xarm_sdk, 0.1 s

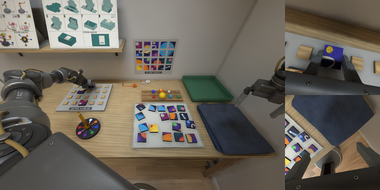R 589 -233 271, 0 0 -100, 0 -100 0, 110. L 554 787 40, 56 32 -76, 49 -87 0, 45. Base. Head 29 43. Camera 123 39 610, 64 35 -68, 48 -88 0
right.set_servo_cartesian([588.6, -232.5, 270.8, -180.0, 0.0, 0.0])
right.set_gripper_position(850)
left.set_servo_cartesian([554.5, 787.3, 40.2, 179.9, -40.1, 29.5])
left.set_gripper_position(347)
base.move(0.0, 0.0, 0.0)
head.move(28.6, 43.0)

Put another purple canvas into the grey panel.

right.set_servo_cartesian([588.9, -232.2, 270.6, -180.0, 0.0, 0.0])
left.set_servo_cartesian([554.3, 786.0, 35.9, 180.0, -39.9, 29.4])
left.set_gripper_position(432)
